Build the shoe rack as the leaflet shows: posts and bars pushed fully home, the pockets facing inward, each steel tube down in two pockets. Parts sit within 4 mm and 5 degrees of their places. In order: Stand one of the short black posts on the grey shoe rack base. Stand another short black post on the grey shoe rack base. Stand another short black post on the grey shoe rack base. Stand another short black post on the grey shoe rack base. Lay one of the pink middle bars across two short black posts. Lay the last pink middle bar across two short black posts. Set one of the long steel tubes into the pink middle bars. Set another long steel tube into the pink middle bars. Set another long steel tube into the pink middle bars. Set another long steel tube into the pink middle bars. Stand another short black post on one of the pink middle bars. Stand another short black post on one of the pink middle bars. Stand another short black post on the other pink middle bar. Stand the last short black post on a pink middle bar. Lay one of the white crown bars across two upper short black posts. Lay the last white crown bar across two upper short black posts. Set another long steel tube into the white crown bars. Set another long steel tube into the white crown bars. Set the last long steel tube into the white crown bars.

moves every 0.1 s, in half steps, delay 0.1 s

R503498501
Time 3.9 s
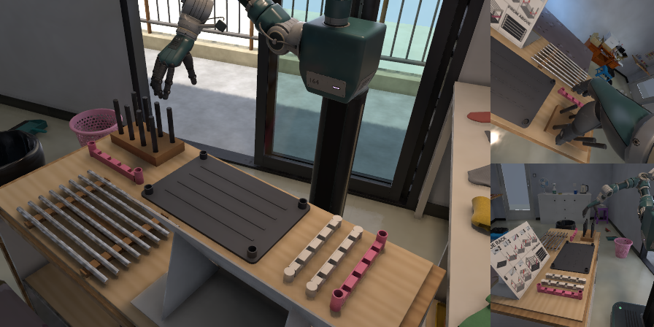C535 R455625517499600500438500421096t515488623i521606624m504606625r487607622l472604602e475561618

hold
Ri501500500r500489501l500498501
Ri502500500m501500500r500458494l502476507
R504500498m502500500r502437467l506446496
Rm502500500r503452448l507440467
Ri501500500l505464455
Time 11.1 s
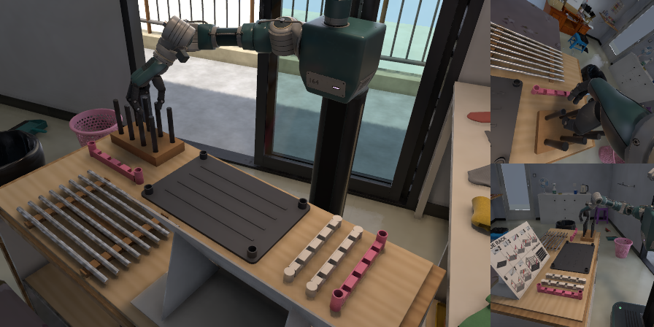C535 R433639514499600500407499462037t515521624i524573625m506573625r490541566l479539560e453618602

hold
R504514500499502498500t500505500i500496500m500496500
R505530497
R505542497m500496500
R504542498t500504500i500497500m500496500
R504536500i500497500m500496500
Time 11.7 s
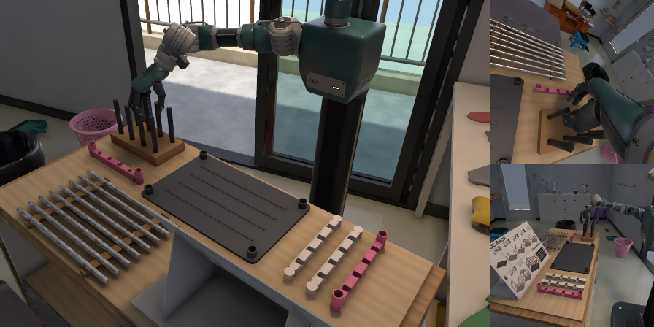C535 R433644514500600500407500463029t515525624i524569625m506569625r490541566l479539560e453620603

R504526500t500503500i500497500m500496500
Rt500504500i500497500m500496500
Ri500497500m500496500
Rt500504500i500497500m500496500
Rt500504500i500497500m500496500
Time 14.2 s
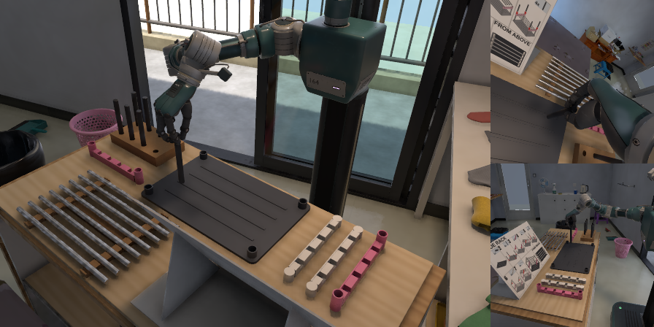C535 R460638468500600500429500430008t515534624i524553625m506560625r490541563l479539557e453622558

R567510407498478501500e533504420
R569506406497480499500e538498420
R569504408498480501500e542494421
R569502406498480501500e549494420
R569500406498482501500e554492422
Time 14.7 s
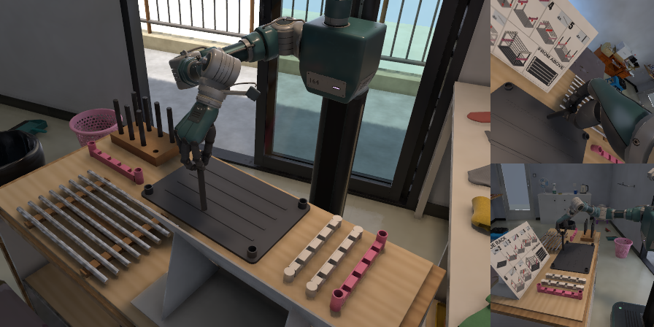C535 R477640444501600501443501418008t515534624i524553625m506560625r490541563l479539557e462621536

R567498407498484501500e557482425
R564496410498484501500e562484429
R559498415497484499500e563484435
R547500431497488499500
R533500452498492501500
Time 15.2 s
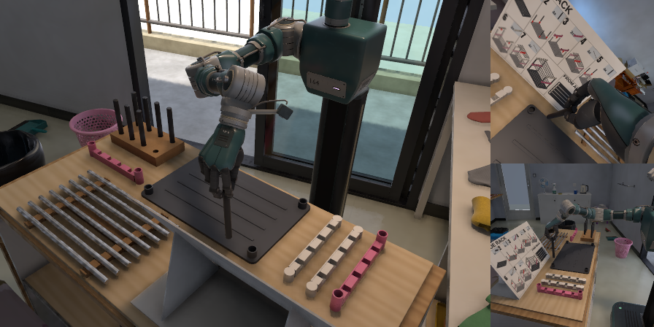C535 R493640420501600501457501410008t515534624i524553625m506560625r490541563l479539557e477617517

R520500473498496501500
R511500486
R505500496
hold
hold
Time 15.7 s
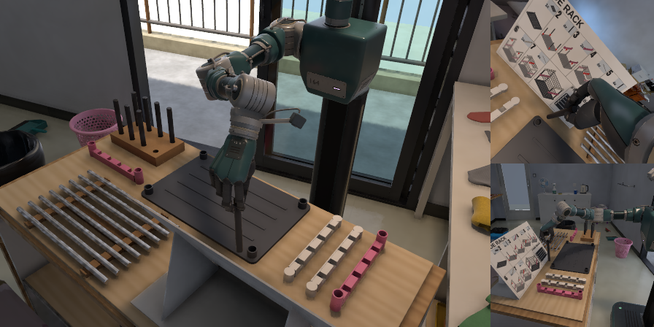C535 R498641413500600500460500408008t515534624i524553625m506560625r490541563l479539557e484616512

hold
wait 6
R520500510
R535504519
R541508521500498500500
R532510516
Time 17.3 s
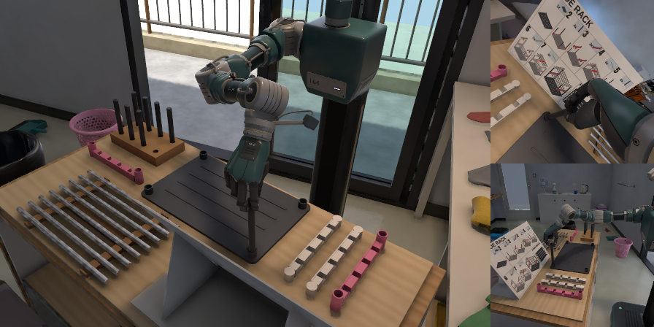C535 R505644416501600500461500408008t515534624i524553625m506560625r490541563l479539557e483619513

R509522500
R507520501
R504514500
hold
hold
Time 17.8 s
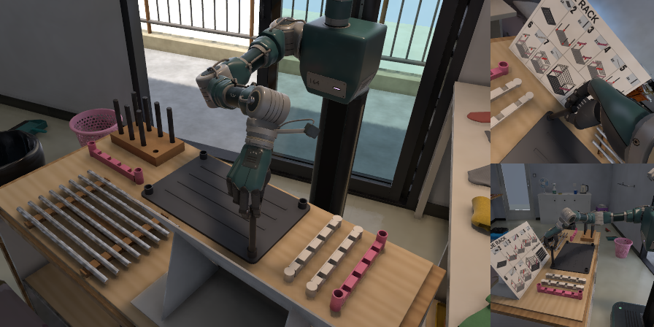C535 R506648416501600500461500408007t515534624i524553625m506560625r490541563l479539557e483622513

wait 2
Rt499502500i500501500m500499500
Rt500501500i500499500m500499500
Rt500499500i500501500m500501500
Rt500498500i500502500m500502500
Rt500498500i500503500m500503500
Rt500497500i500504500m500503500
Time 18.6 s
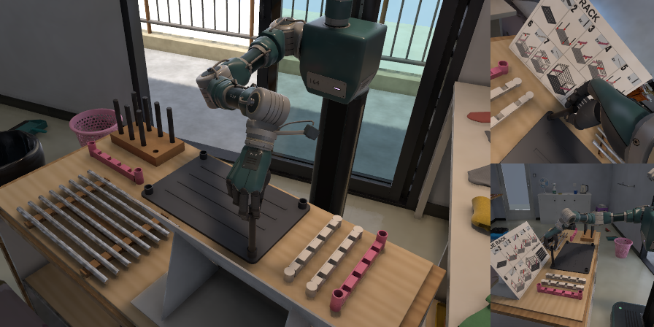C535 R506649416501600500461500408011t515532625i524554625m506562625r490541563l479539557e484622513

Rt500492500i500513501m500508500r500500501l500500501
Rt500489500i500517501m500511500r500500502l500500502
Rt500492500i500513500m500508500
Rm500503500r500500502
Ri500502500l500500501
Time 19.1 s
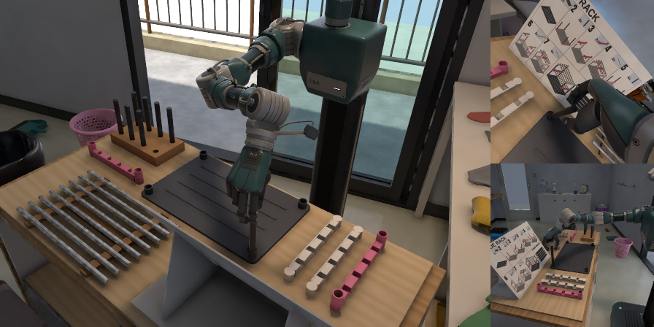C535 R506649416501600500461500408036t515521625i524571625m506573625r490540565l479539559e483622513

hold
R503488501
R503468501
R502452504
R499448507
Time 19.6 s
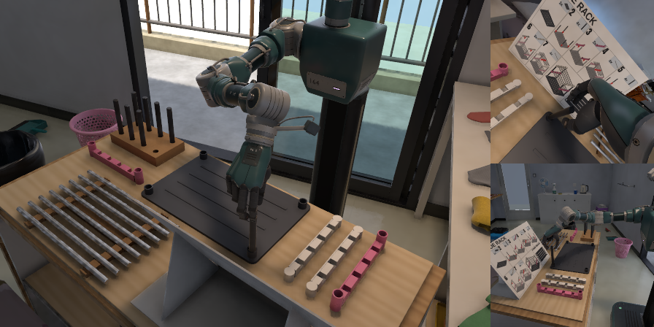C535 R506645416501600500461500408037t515520625i524573626m506573625r490540566l478539559e484621513

R492456521
R482466542e467486524
R475486565
R475502583
R480514580502498499500
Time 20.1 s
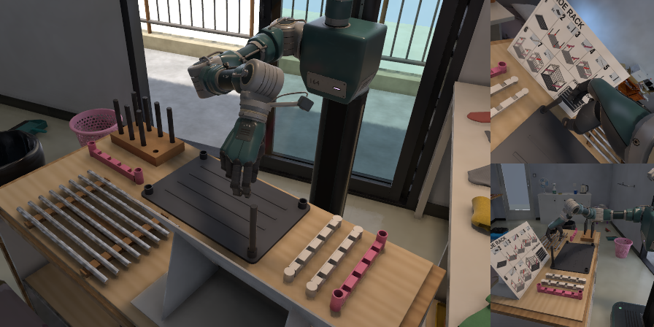C535 R502637426500600499461499408037t515520625i524573626m506573625r490540566l478539559e478617517

R487518561
R496516535
R502508514
hold
hold
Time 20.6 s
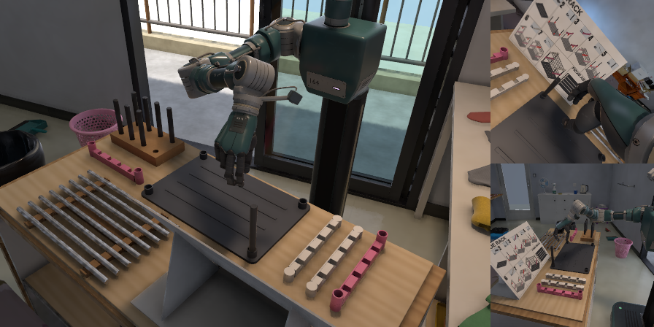C535 R499641437501600500461500408037t515520625i524573626m506573625r490540566l478539559e469622527

hold
B500497500
B500489500
B499477500
B499464500
B498454499
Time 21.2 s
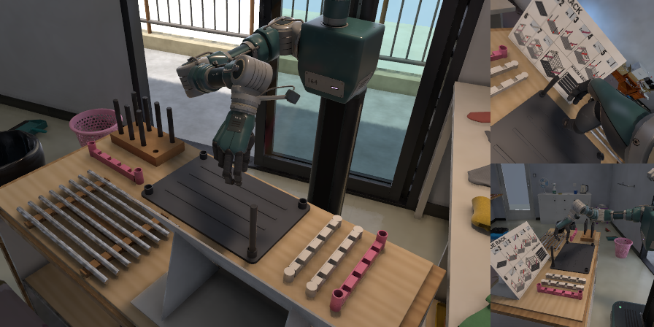C535 R497641438501600501461501408037t515520625i524573626m506573625r490540566l478539559e466622529

B498447499
B498445499
B498445500
B498449500
R504500500 B498455500
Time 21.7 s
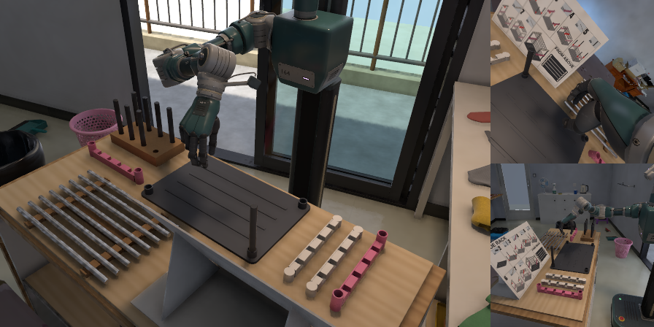C535 R476640456501600500461500408037t515520625i524573626m506573625r490540566l478539559e446622546

B499465500
B500476500
R505500497 B500489500
hold
hold
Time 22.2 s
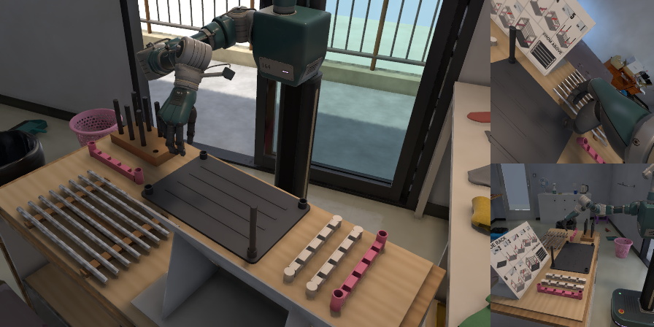C535 R463641466501600500461501408037t515520625i524573626m506573625r490540566l478539559e434622556

hold
hold
hold
hold
hold
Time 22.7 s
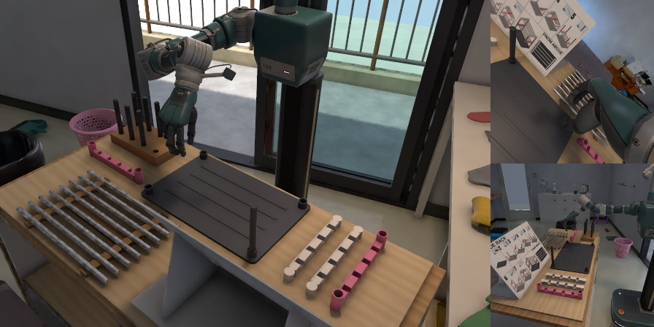C535 R463640466501600500461501408037t515520625i524573626m506573625r490540566l478539559e434622556

R497498521
R487496548
R478492576
R473490594
R470490600
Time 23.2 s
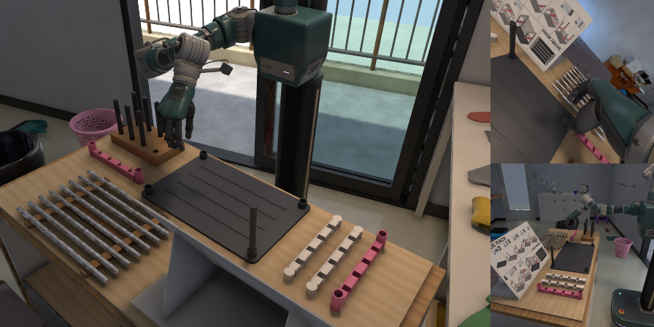C535 R461640475501600500461500408037t515520625i524573626m506573625r490540566l478539559e430624563

R469494603
R470496600
R469496603503500501500e465498596
R471494602e470494600
R471492604501500502500e475494607
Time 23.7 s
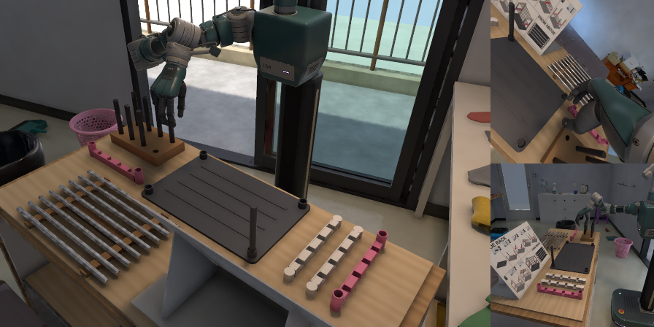C535 R453638500501600500461500408037t515520625i524573626m506573625r490540566l478539559e419626585

R473498599e484496607
R474504590
R479506569
R484506547
R492506526
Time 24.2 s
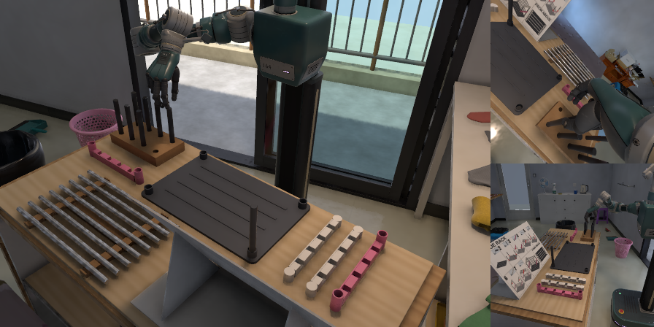C535 R445638524500600499461499408037t515520625i524573626m506573625r490540566l478539559e416624611

R497504512
R501502506
hold
hold
hold
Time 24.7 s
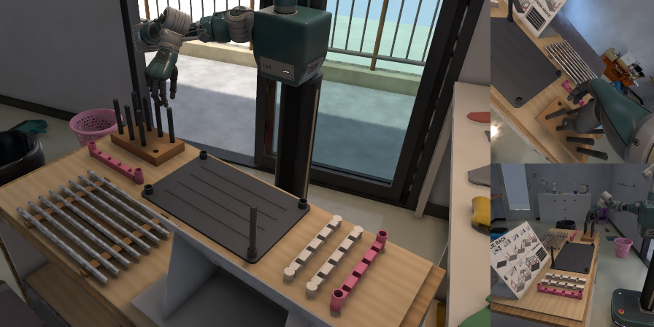C535 R444639528500600500461500408037t515520625i524573626m506573625r490540566l478539559e416624616

R504512500t500507500i500494500m500495500
R504528500
R504540500t500506500i500494500m500495500
R502542499t500506500i500494500m500495500
R504536500t500505500i500494500m500495500
R504526500t500505500i500494500m500495500
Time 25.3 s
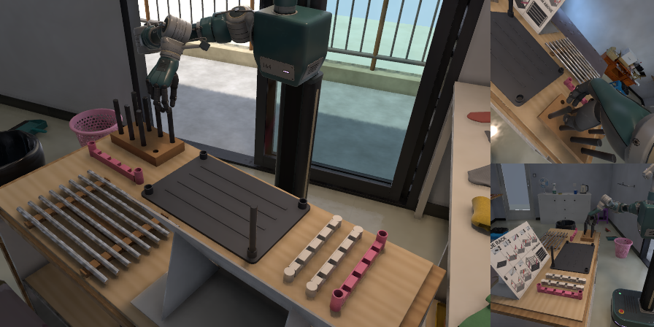C535 R444646527500600500461500408022t515528625i524565626m506566625r490540566l478539559e417627618

R504514500t500505500i500494500m500495500
Rt500505500i500494500m500495500
Ri500493500m500495500
Rt500503499i500497499m500499499
Rt501505499m500499499r500500499l501500499
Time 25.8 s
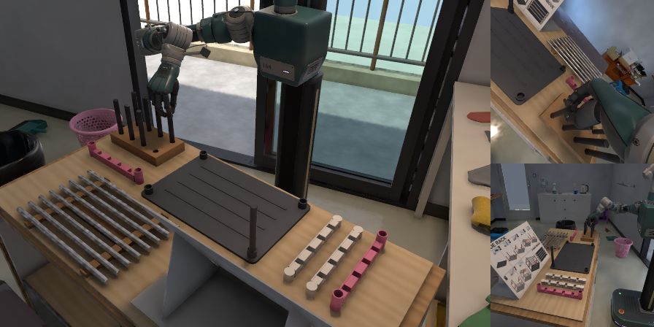C535 R444650527500600500461500408009t515533625i524557627m506559626r490540566l478539559e417628620

Rt501505498i499499499r500500498l501500498
Rr500500497
R503494501l500500498
R503478501
R502462499
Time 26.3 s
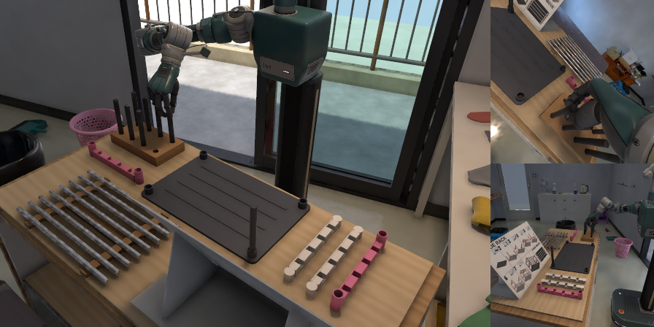C535 R444650527500600500461500408009t515534624i524557626m506560626r491540563l479539557e417628620

R509454496
R517454490
R545460473
R571470454502498499500
R592478442503496501500e508492375
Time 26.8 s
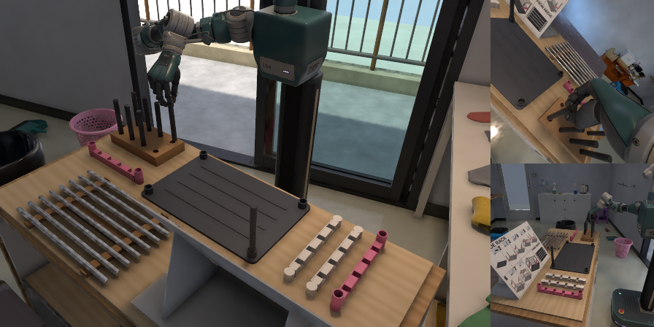C535 R448640525500600500461500408009t515534624i524557626m506560626r491540563l479539557e416626611

R597482439501494502500e516488378
R601486442498492501500e523474388
R603490443500492500500e526462395
R603494443500492500500e537468394
R606498444500492500500e542460401
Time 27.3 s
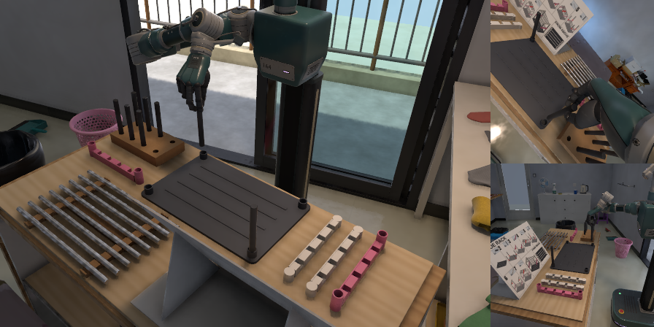C535 R471636510500600501466501406009t515534624i524557626m506560626r491540563l479539557e420620580

R605506446500492500500e546464410
R604508449500492500500
R606512448499492498500
R606512448497492499500e563472422
R606512448498490501500e568466428
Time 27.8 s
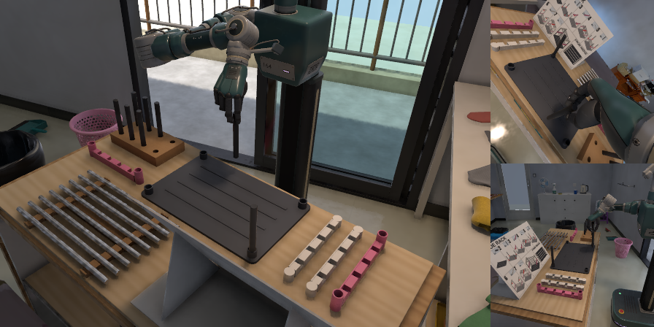C535 R498637496500600501473501404009t515534624i524557626m506560626r491540563l479539557e434613555

R604508449498490501500e574478432
R605506446499490498500e582486435
R604506445499490498500e580462445
R603504445500492500500e581430456
R595502449498492501500e581420464
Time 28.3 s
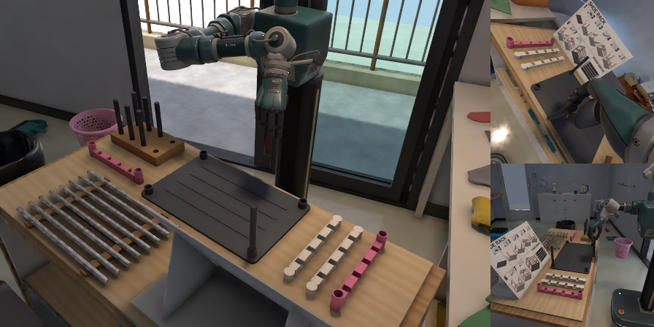C535 R524640481499600501481501402009t515534624i524557626m506560626r491540563l479539557e453606538

R576502460497494499500e567434478
R553502473499496498500e550452488
R531502486499498498500e530478493
R516498492e514494496
R508500498e504500498
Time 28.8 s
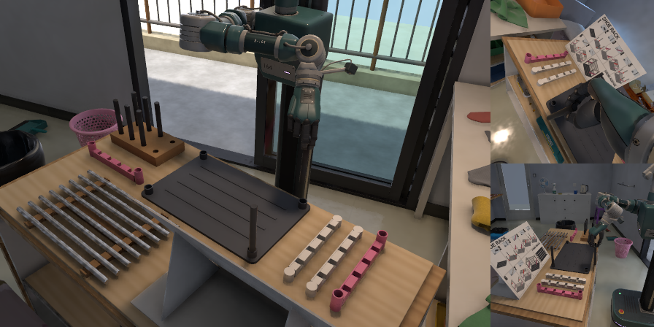C535 R541641472499600501485501401009t515534624i524557626m506560626r491540563l479539557e469591532

hold
hold
hold
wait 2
R499498503
hold
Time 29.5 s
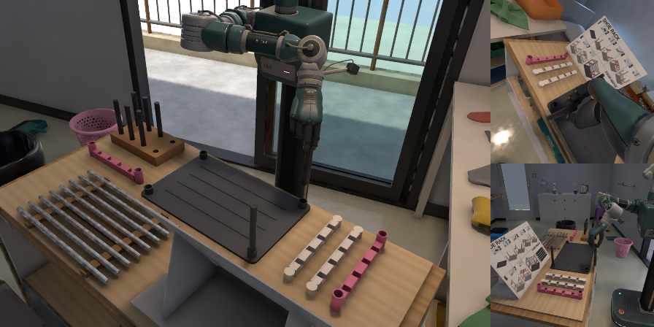C535 R542641471500600500486500401009t515534624i524557626m506560626r491540563l479539557e470591532

hold
R499500503
hold
hold
hold
